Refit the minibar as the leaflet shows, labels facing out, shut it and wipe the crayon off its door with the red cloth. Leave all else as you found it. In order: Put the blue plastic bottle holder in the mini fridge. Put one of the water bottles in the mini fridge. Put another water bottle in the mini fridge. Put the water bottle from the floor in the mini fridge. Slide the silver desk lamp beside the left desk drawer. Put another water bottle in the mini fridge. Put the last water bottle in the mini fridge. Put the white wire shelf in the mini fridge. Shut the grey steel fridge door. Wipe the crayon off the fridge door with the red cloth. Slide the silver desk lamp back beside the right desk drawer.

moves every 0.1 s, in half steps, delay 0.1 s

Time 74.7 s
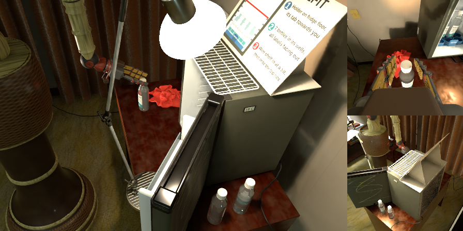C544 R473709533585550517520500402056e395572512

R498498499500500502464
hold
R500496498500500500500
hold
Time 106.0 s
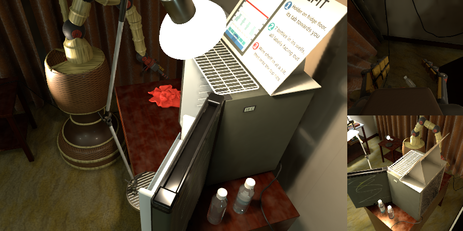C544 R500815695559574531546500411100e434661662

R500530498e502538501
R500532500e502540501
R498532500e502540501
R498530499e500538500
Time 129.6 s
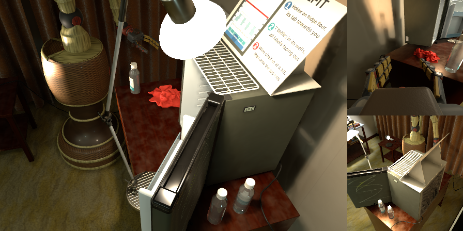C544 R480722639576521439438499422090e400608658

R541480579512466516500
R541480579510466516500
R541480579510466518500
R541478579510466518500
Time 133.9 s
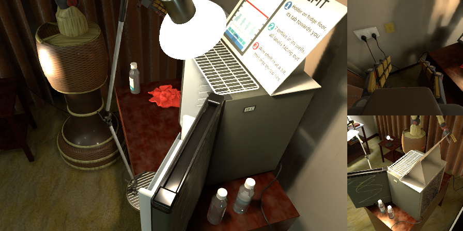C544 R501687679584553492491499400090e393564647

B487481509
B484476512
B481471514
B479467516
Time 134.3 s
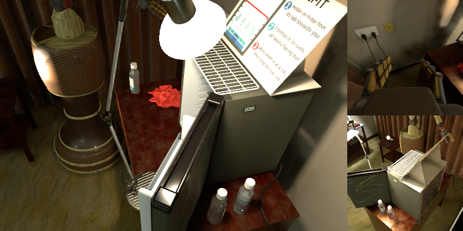C544 R495686673585553495494500400090e389564640

B476463518
B473459520
B470455522
B469452524
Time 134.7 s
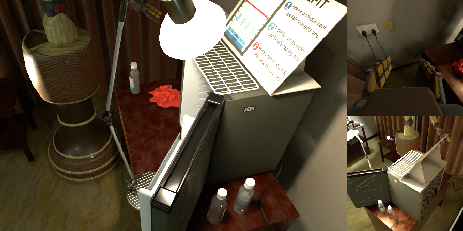C544 R484686662585553500500500400090e380564621

B467449525
B466447526
B464445527
B463443528
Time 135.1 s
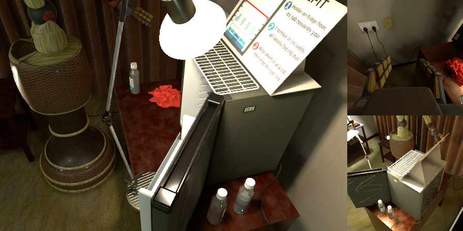C544 R472686648585553506507500400090e371564599

B463442528
B463442528
B463442528
B463442528
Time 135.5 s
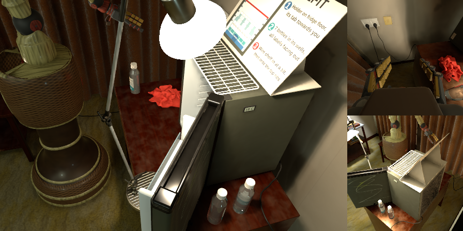C544 R459686630584553513515500401090e363564574

B463443528
B464445527
B466447526
B468450525
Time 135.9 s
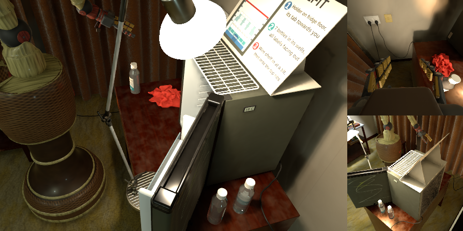C544 R449686613583553519523500403089e357564550

B469452524
B471455522
B473459520
B476464518
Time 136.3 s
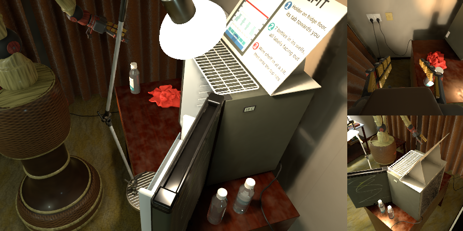C544 R441686599581553524529500404090e353564529

B478468516
B481472514
B485476511
B488482509
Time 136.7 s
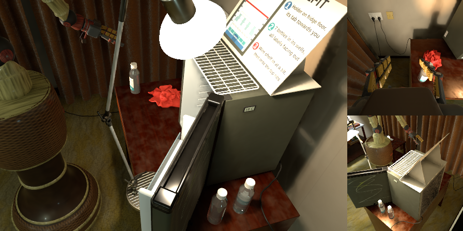C544 R436686589580553528533500406089e352564516

B491487506
B495492504
hold
hold
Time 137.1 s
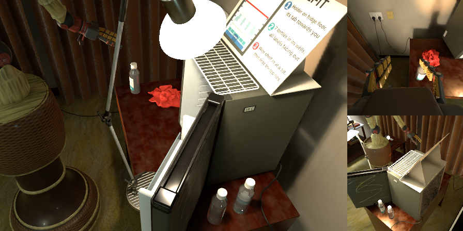C544 R435686586580553529534500406090e351564512

hold
hold
hold
hold
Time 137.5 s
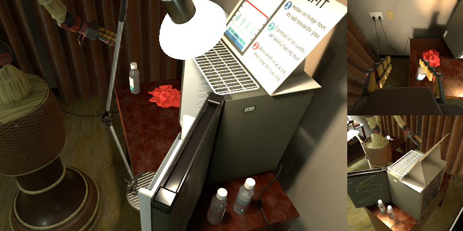C544 R435686586580553529534500406090e351564512

hold
hold
R503504479500498500466
R506512455500498502500
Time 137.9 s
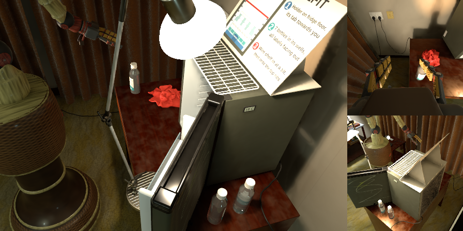C544 R436686585580553529534500406090e351564511

R510524430500496502500
R513528417499494502500
R516534408499494502500
R515530414499494502500
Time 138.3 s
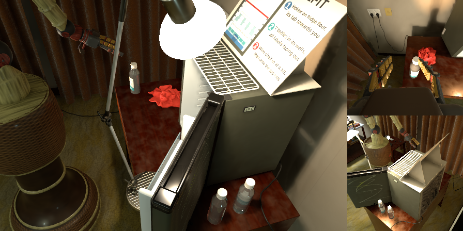C544 R438692570577555532538500408074e352566503

R510526430
R507516449499498502500
R504506472
hold
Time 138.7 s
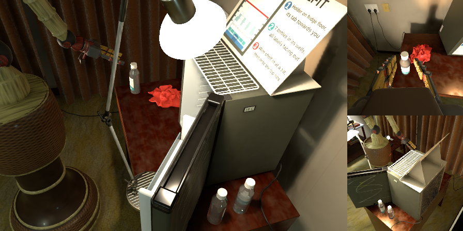C544 R440697559576556534541500409056e352567498

hold
R500498498
R502498500
R518500506
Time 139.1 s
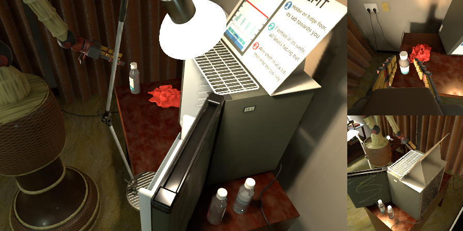C544 R440697559576556533540500408056e352567498

R537504516502498500500
R558510530502496500500
R570516537500494500500
R563528531
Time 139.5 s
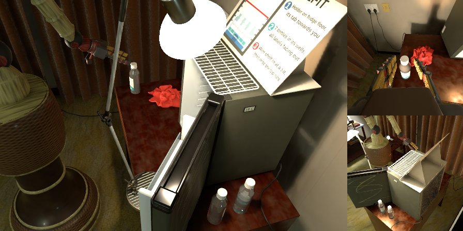C544 R449699564575556535542500409055e356570501

R546540522
R527542510502498500500
R515534505
R504520499
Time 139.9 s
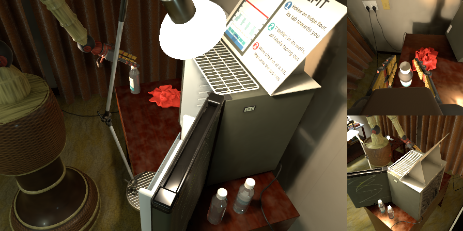C544 R458708568574556536543500410056e367579508

R502504500
hold
R499498496500500500464
hold
hold
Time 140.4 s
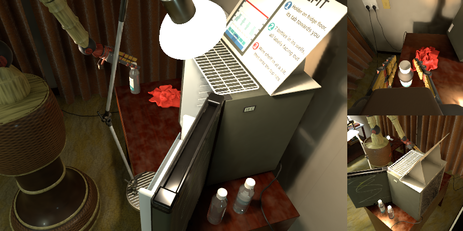C544 R459709569575556536543500410056e368580509

R500496498
hold
hold
hold
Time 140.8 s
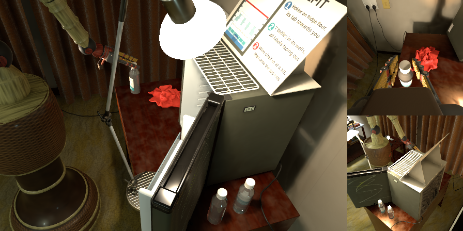C544 R459709569575556536543500410041e368580509

hold
hold
hold
hold
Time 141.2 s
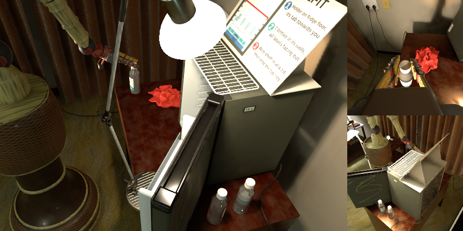C544 R459709569575556536543500410031e368580509

hold
R499494496
R500476498e490490492
R500456498e481482482
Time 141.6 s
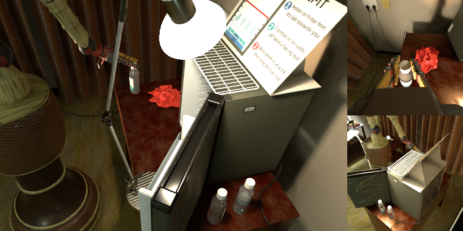C544 R459709569574556536543500410031e367579508

R500442498
R499448496
R500466498
hold
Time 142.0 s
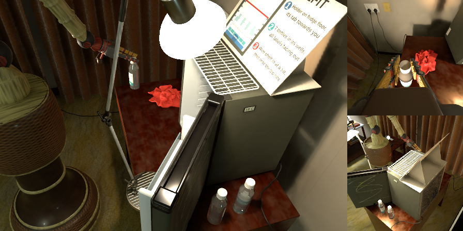C544 R458700569574556536543500410031e363575505

hold
hold
hold
hold
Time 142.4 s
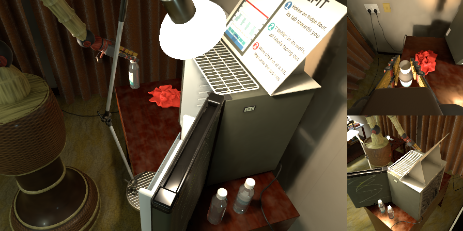C544 R459700569575556536543500410031e362574504

R499492496
hold
hold
hold
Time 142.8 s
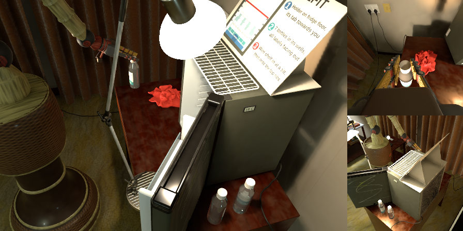C544 R459699569575556536543500410031e362574504

R509492477
R522488454500502500500
R537482428500504500500
R543480412500506500500
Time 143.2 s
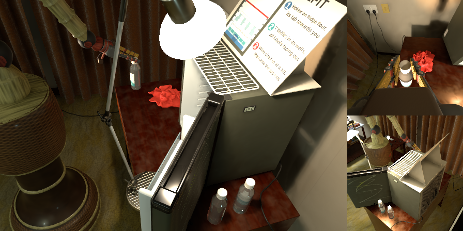C544 R462698563575556536543500410031e362573502

R547478403500508498500
R547478401500508498500
R547476401500506498500
R549478400500506500500
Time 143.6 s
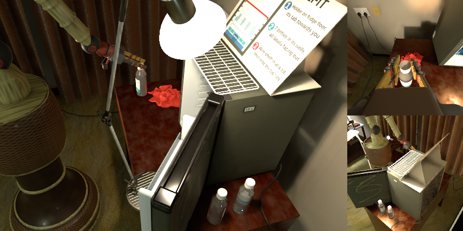C544 R472694541576556533539500408031e362572492

R551480402500508500500
R556480405500508498500
R558482406500508498500
R558484406
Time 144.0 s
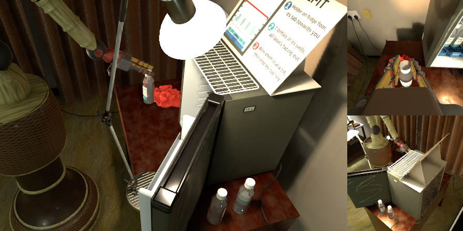C544 R482691524577556530536500407031e364571488

R558486406500506500500
R558488404500508500500
R556488405498508499500
R554488405498508499500
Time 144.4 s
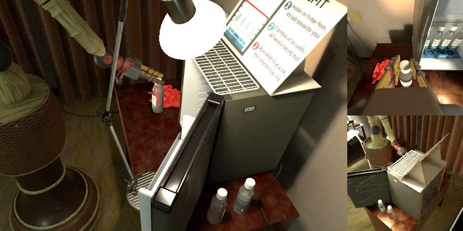C544 R496690503578556527532501405031e375570481

R556488407500508498500
R561488410
R569486418500506498500
R575484427500508498500
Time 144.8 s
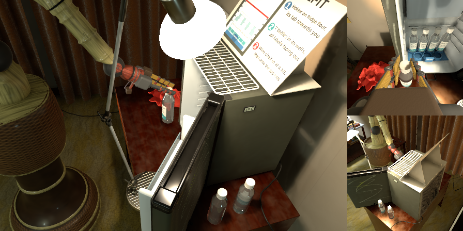C544 R509689484579556524529501404031e385571475

R581484440500508498500
R581486452500506498500
R568488466
R548488478500504498500
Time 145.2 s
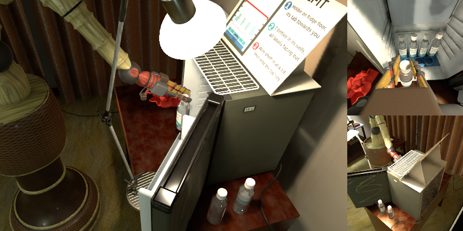C544 R526688473580556521525500403031e396574470

R522488491
hold
hold
R496494501500500500500
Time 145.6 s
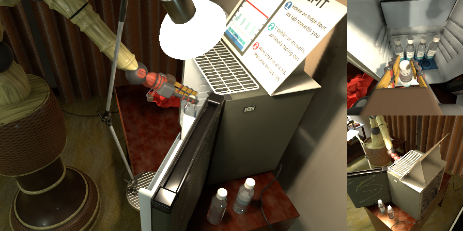C544 R529687472581555520524500403031e398575470

hold
hold
hold
hold
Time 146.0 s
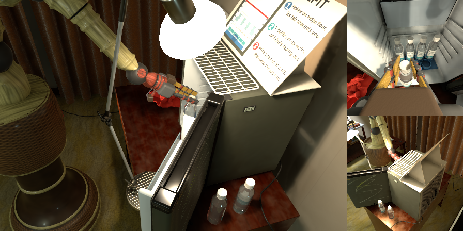C544 R529687472581556520524500403031e398575470

R495492503
R495492505
R495494505
hold
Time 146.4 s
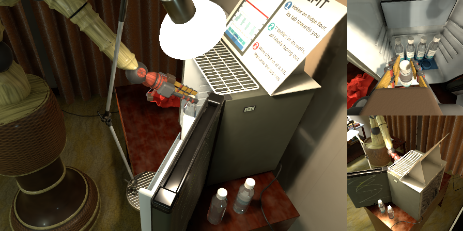C544 R529687473581556520524500403031e398574470

hold
hold
R500494502
R518494506
R542492513
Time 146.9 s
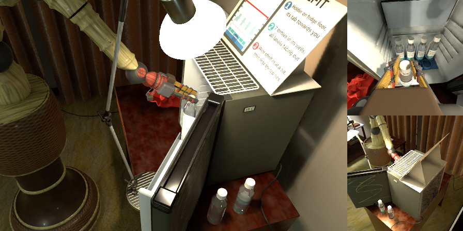C544 R529687473581556520524500403031e398575470

R571492521
R588496525
R596504523
R589512520
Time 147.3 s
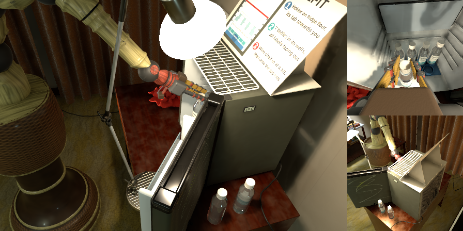C544 R542687476580556520524500403031e407579472

R570514517
R546510512
R520500506
hold
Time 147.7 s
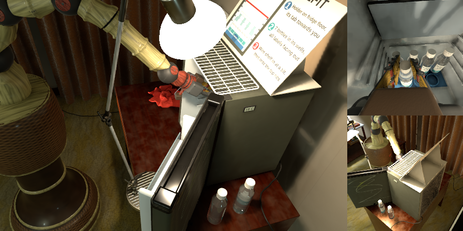C544 R559692480580556520524500403031e419588473

hold
hold
hold
hold
